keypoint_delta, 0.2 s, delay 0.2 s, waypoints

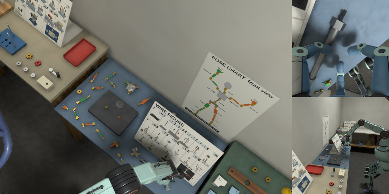R 220 1512 259, 0 100 0, -55 0 -83, 36, tips 0 -27 135, 22 13 133, -22 13 133. Base. Camera 2192, 8 89 44, 100 -9 0

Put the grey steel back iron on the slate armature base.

R496475516496500494500500502t500501498i500500500m500500500 B500500500
